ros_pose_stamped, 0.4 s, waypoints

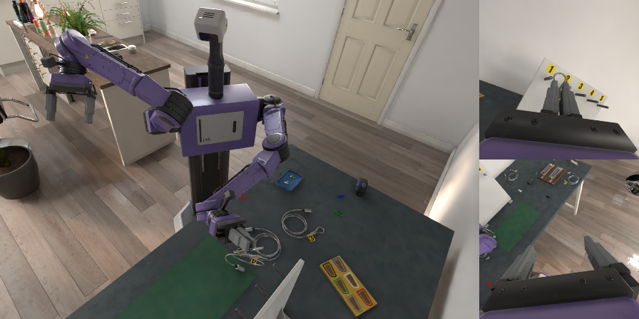R 252 -487 429, 63 -21 -75, -27 -96 4, 94. L 676 -66 245, 89 32 32, 21 -92 34, 10. Base. Camera 1029 -244 886, -70 27 -66, 30 95 6
right_pose: {position: {x: 0.2520, y: -0.4866, z: 0.4295}, orientation: {x: 0.927, y: -0.121, z: 0.348, w: 0.068}}
right_gripper: {position: 0.0940}
left_pose: {position: {x: 0.6761, y: -0.0656, z: 0.2445}, orientation: {x: 0.548, y: 0.203, z: 0.812, w: 0.007}}
left_gripper: {position: 0.0095}
base: {forward: 0.0000, left: 0.0000, turn_left: 0.000}

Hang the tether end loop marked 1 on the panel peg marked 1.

right_pose: {position: {x: 0.2519, y: -0.4864, z: 0.4296}, orientation: {x: 0.927, y: -0.121, z: 0.348, w: 0.068}}
left_pose: {position: {x: 0.7068, y: -0.0495, z: 0.2388}, orientation: {x: 0.549, y: 0.208, z: 0.809, w: 0.005}}
left_gripper: {position: 0.0000}
base: {forward: -0.0002, left: 0.0000, turn_left: 0.000}
